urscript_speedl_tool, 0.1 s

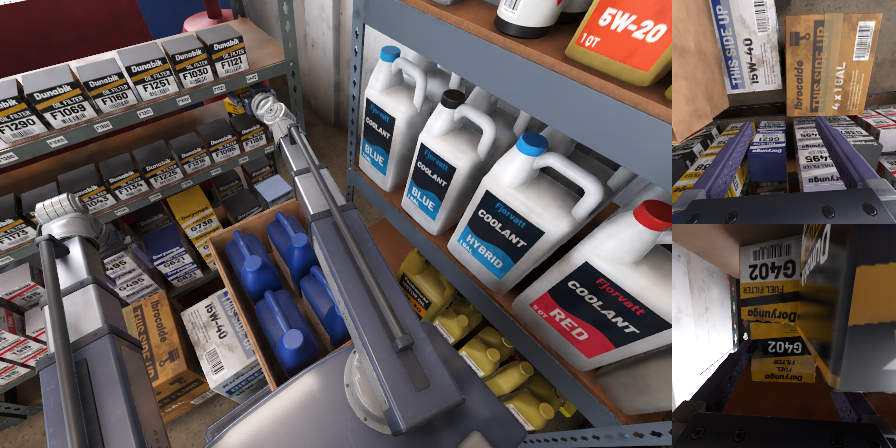R -270 481 848, -56 12 82, -83 -5 -56, 80. L -512 691 362, 0 100 0, -82 0 -57, 80. Camera 1310, 0 80 60, 100 0 0

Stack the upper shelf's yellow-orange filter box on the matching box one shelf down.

speedl(in_tool([0.000, 0.000, 0.000, 0.00, 0.00, 0.00]), a=5) # right
rq_move(0) # right
speedl(in_tool([0.000, 0.000, 0.000, 0.00, 0.00, 0.00]), a=5) # left
rq_move(0) # left
